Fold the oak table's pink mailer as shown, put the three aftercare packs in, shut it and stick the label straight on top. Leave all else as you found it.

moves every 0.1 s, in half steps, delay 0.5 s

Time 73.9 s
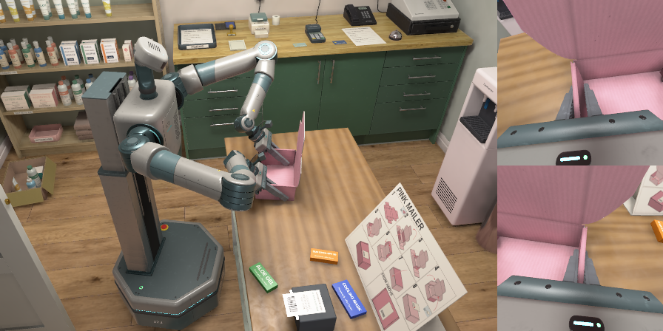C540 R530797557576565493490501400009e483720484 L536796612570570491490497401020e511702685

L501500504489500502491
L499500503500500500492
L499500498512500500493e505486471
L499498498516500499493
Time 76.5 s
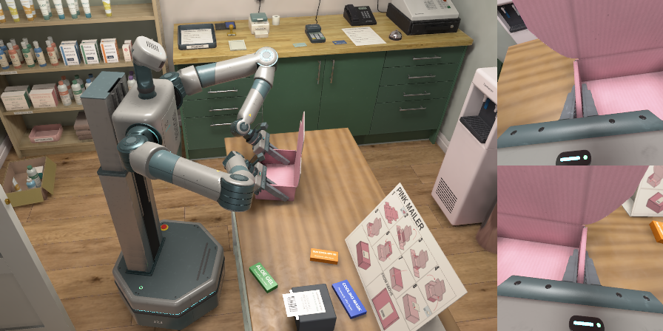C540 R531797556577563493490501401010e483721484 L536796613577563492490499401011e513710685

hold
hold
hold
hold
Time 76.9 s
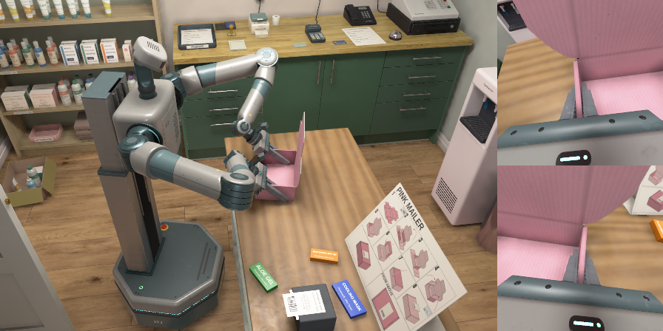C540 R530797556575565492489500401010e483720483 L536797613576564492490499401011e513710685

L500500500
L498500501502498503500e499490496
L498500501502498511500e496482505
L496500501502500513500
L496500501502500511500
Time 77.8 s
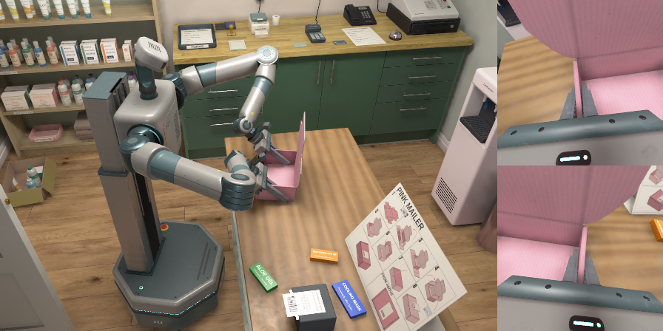C540 R530797556575566492489500401010e483720483 L536797613573568492490500401010e512707686

hold
L499498498
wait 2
L500498500483498504490
L499498503472498504500
L499496503470500505500
L498494501476500504500e486512559
R498504497 L496494498495502503500
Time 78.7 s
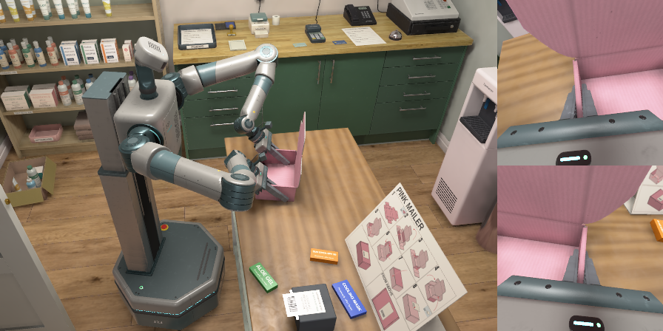C540 R530797556575566492489500401009e483720483 L536797613571570493489500401010e512706686

L497496495510504501500
L497496495513504501500
hold
hold
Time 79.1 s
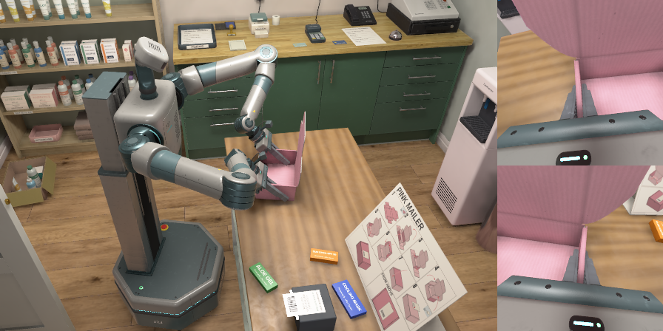C540 R530797556575566491489499401010e484719484 L536797613571570490492494401010e511708690

hold
hold
L500498500500498488509
L503496501499498477500e512524475
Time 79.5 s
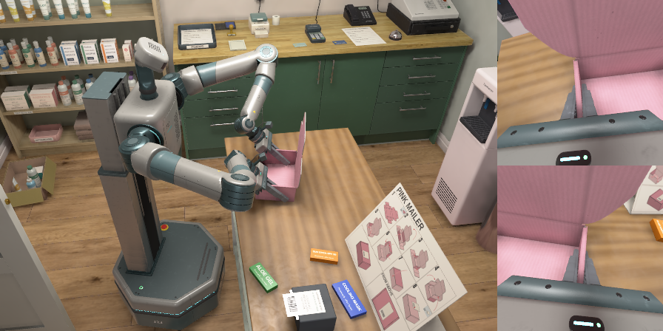C540 R530797555575566492489500401010e483720483 L536797613571570492490500401009e512706687

L503504501498498471500
L504514502498498471500
L501528502498498475500
L499536503498498475509
L498538504498500475500
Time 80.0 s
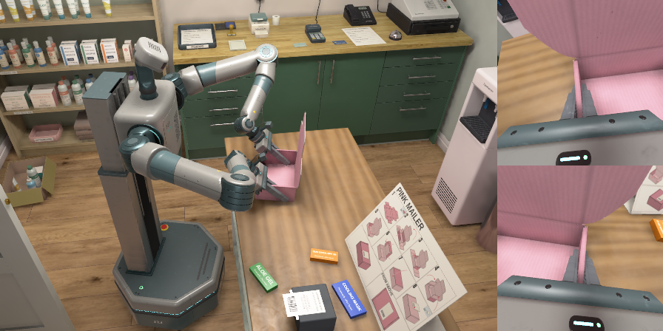C540 R530797555575565492489500401010e483720483 L536797613573568492489500401010e512707686

hold
hold
L498534508502498477509
R502502503501498502500 L498530508503498486500e510536472
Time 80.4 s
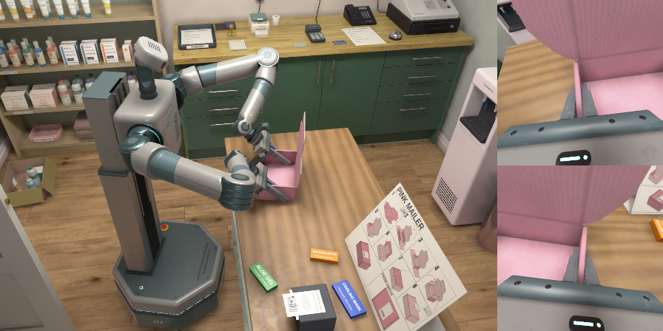C540 R530797555575566492489500401010e483720483 L537797612577563492490500401010e513710685

L495520508503496493500e507518478
L493508504502498499500
L494498502503498501497
L496496501503500501500
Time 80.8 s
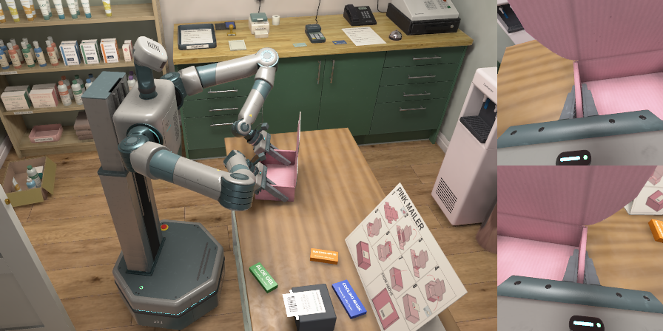C540 R530797555575565491489500401009e483720483 L537797612578562490489498401012e513711685

hold
hold
hold
L498498501
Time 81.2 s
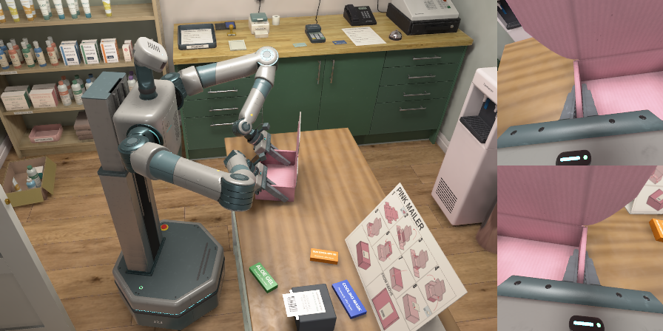C540 R530797555575566492489500401010e483720483 L537797612575566492490499401010e512708685

R498498501 L498498501500500500500
hold
hold
hold
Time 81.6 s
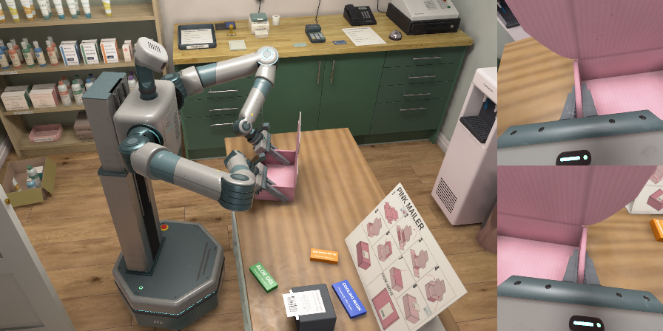C540 R530797555575566492489500401009e483720483 L536797612575566492490500401010e513708685

hold
R501500502499500491500
R501502502496498483500
R503510501496498479500
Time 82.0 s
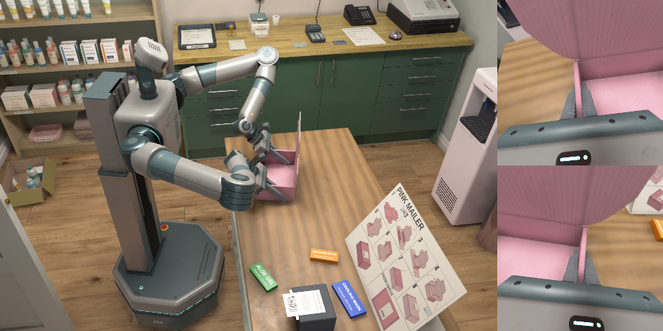C540 R530797555575566492489500401009e483720483 L536797613575566492490499401010e512708685

R502520499496498479500
R502530499495500477500e519540526
R502538496494500476500e524536532
R502538496492500474500e525540534
Re522550531
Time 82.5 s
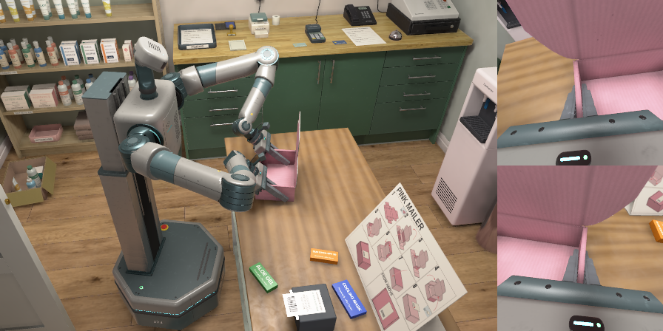C540 R531797556577564492490500401010e483720483 L536797613575565492490499401010e513708685

R501542490493502478509
R500544488494504483500
R498536489493504490509
R496526491496504498500
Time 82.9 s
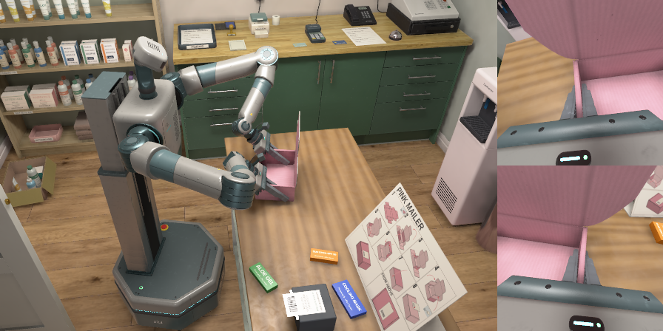C540 R531796556579561493491500400011e484719485 L536796613576564493491500400010e513709684

R496514493498504504500
R497500499501502504500
R498496501
R498496501501500502497
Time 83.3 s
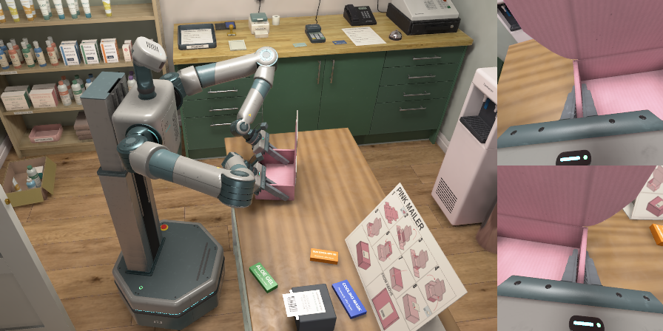C540 R531796557579562494492500400012e484718485 L536797613576564493491500400009e513709684

hold
hold
hold
R498498501500500500525 L498498501500500500525
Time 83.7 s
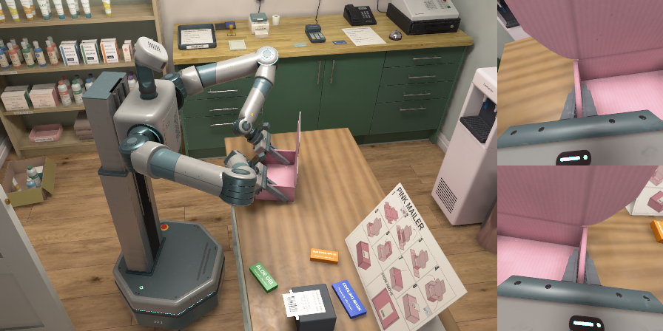C540 R530797556574566492490500401011e484716485 L536797613575566492490500401010e512708685

R498498501
hold
hold
hold
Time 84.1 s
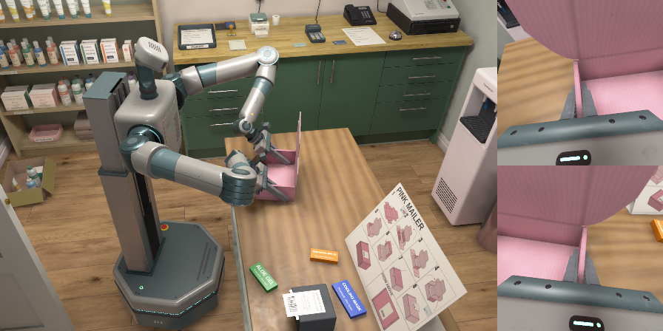C540 R530797556575566492490500401009e483716485 L536797613575566492490500401010e512708685

R496498501500500507500 L494498502502500506500
R494496502500500512500 L492498503503500512500
R494494502500500512500 L492496503502500513500
hold
hold
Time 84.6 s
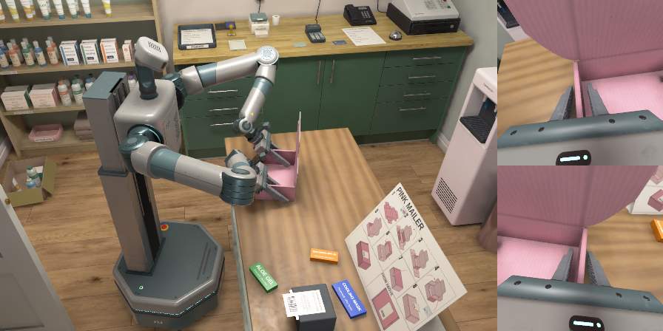C540 R530797556574566492490500401034e483716485 L537797613575566492490500401035e512708685

hold
hold
R479462501503500519526 L478464503502500518500
R457426504505500537500 L457428507504500536500e463406531
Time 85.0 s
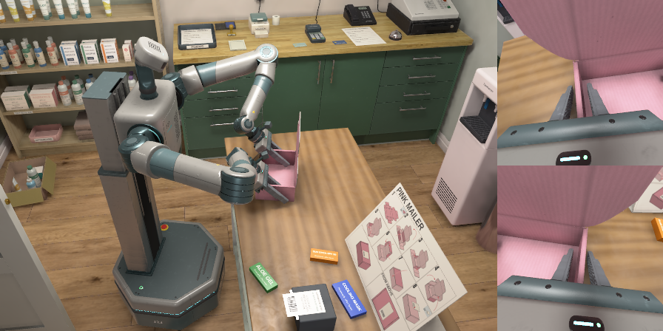C540 R530797556571570492490500401034e483713484 L536797613571570493490500401035e512706687

R439390506506500553500 L439394506507500551500
R429380505508502559500 L428384511506500556500
R435376492509510554500 L429390527506500556500
R443384471510520544500e436416468 L434404553503500553500
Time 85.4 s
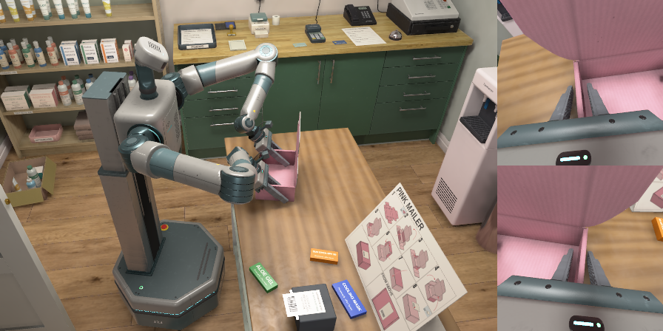C540 R529796556569572492490499401046e482712484 L535796613569572493490500401035e511705688

R438412438509528532500e428448449 L439422583502500544500
R426444412508536526500e422474432 L444436604502500537500
R415474395507540522500e416496419 L445446617502500532500
R412490388506540517500e411512415 L447450620504500531500
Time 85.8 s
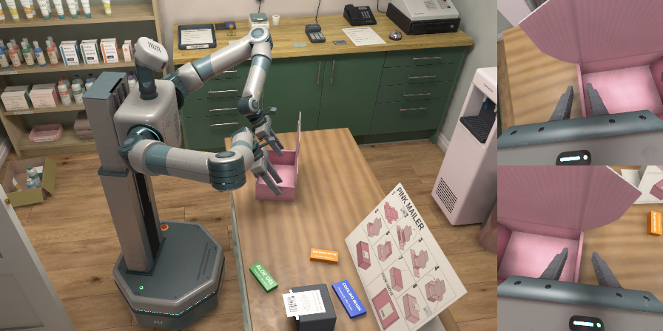C540 R520778556545589494488499401060e474693480 L526779615547588496490501401035e502685695

R423498378505540516500e404524412 L448452622504500531500
R436500372505540516500e400534413 L449452624505500530500
R456500366507538514500e399542418 L449452624505500530500
R471500364507536514500e403548425 L451454618505500530500
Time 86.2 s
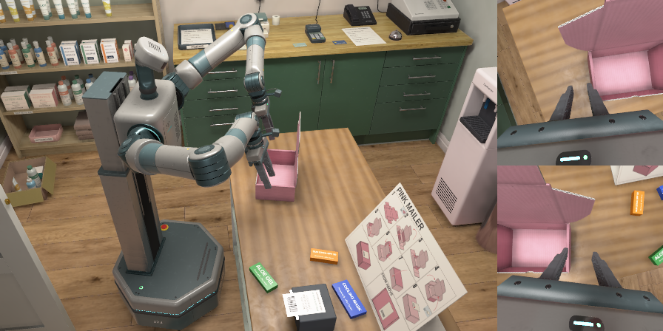C540 R508767542527596492468501405060e461686471 L515767632524597497490499401035e490680714

R487500363508534512500e411548436 L463468586
R497500361508532512500e422546450 L478482550
R509500360507532510500 L491494520503500505500
R519500361507530510500
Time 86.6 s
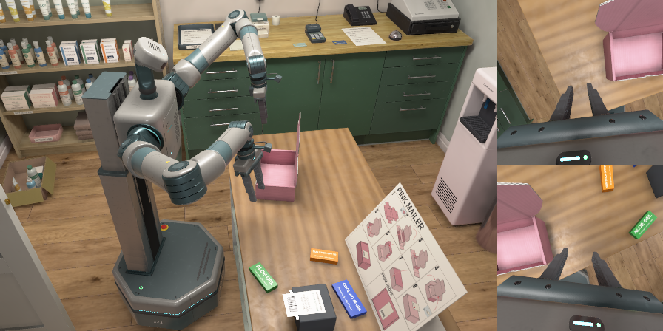C540 R498767521518598492448502414060e445690456 L508759652508600498490499401035e477684732

R525500362507528510500
R527500365505528508500
R525504367505528508500e478520488 L497500502
R523514370504528507500e485518491
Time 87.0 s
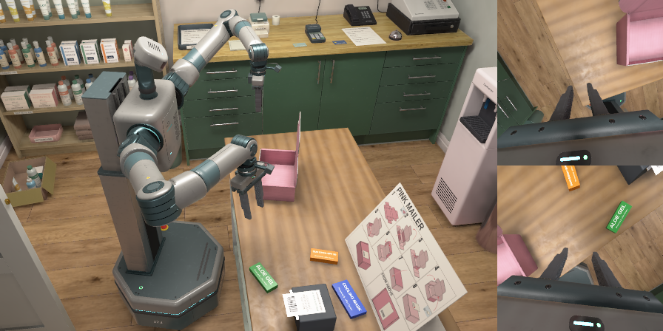C540 R498767499510599494434502425060e430698446 L504756660500600499490499401035e471686739

R517544386506526506500e490524492
R506570407505522504500
R502564441502516503500
R499540469
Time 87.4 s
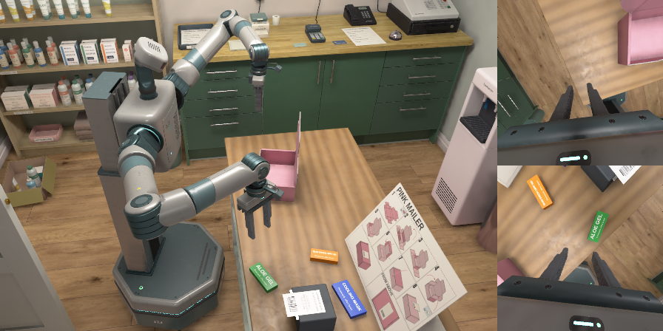C540 R502767480504600497424501435060e424704442 L504756660500600500490500401035e471686739

L498498501
hold
hold
hold
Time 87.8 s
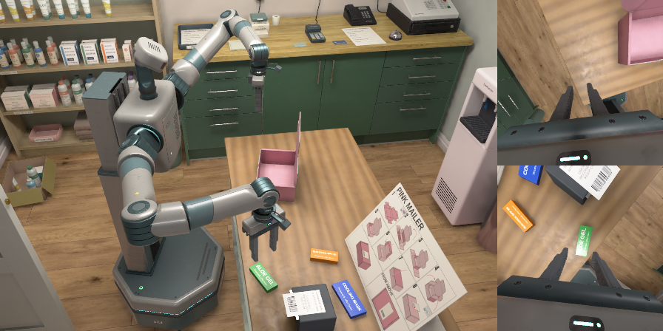C540 R504777463500600501416501446060e421709441 L504756660500600500490500401035e471687739

hold
hold
R501494504 L498500504
hold
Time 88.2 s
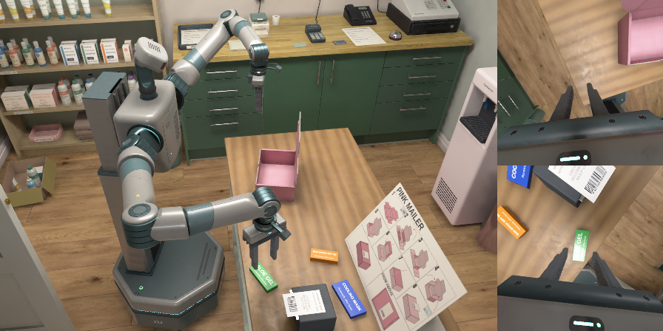C540 R504778462500600500415500447060e421709441 L504756660500600500490500401035e471686739

hold
hold
L498498501
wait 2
R496534501
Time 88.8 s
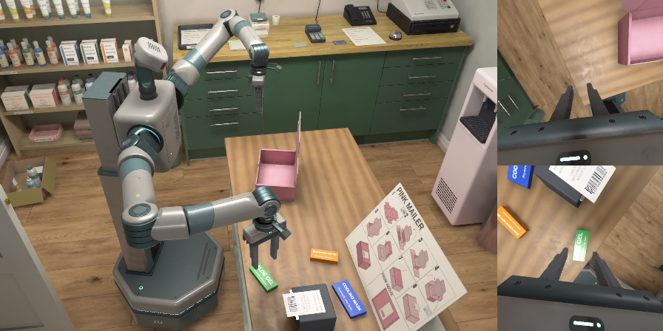C540 R505777462500600500415500447060e422709441 L504756660500600500490500401035e471687739

R494570499
R492598498
R494600499e508528497
R497586499e509522499
R498568501e510514501
R498542501
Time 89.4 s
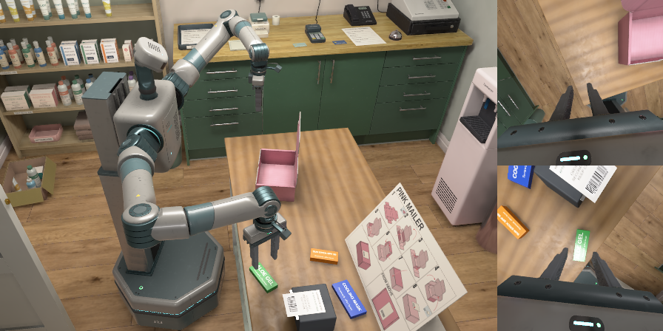C540 R504784462500600500415500447060e422710440 L504756660500600500490500401035e471687739

hold
hold
R498500501
hold
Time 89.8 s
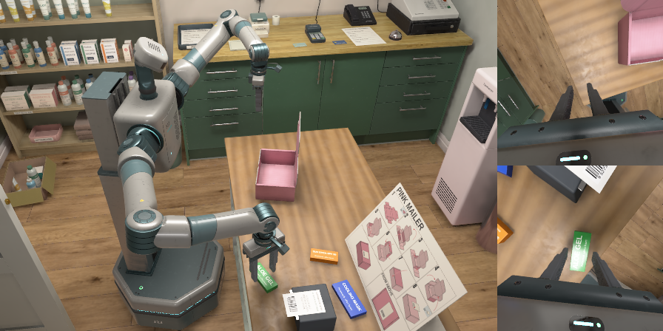C540 R504798462500600500415500447060e423715440 L504756660500600500490500401035e471686739

hold
R498498501500500500497
hold
R497496502500500500496
R498496501500500500497
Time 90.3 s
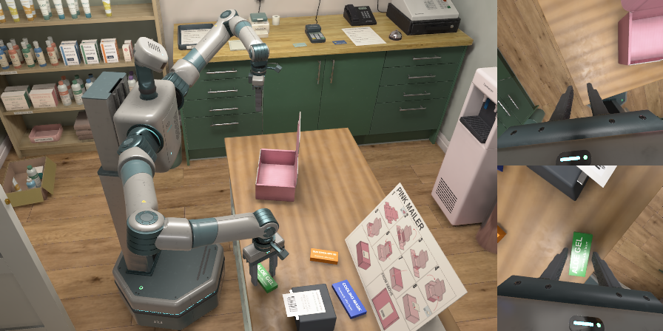C540 R504800462500600500415500447060e423715440 L504756660500600500490500401035e471686739

hold
R498498501500500500497
hold
R498498501500500500497
hold
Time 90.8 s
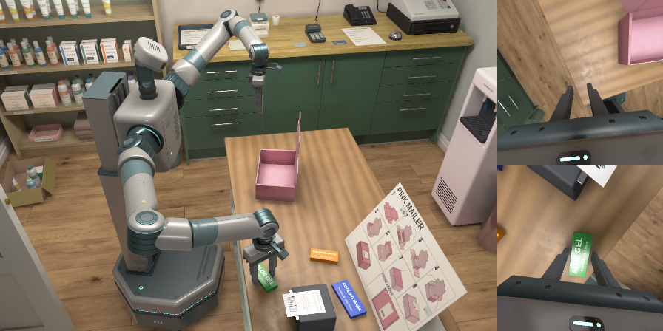C540 R504800462500600500415500447054e423715440 L504756660500600500490500401035e471686739

R498498501500500500497
hold
R498498501500500500497
hold
